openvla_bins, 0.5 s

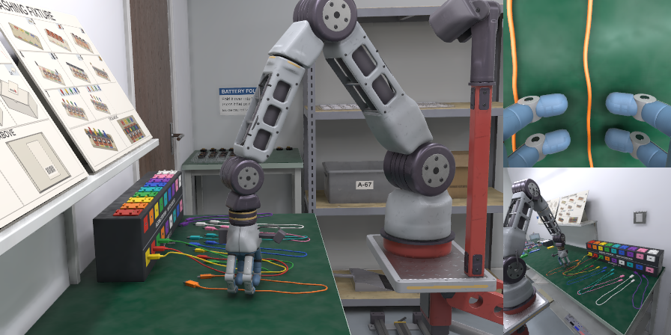R -14 264 1262, 3 99 17, -19 17 -97, 32, tips 18 -24 131, 18 24 131, -18 24 130, -18 -24 130. Base. Camera 476, -2 -99 -17

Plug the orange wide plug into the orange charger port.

94 89 130 128 137 130 64 128 128 128 128 128 128 128 128 128 128 128 128 128 128 128
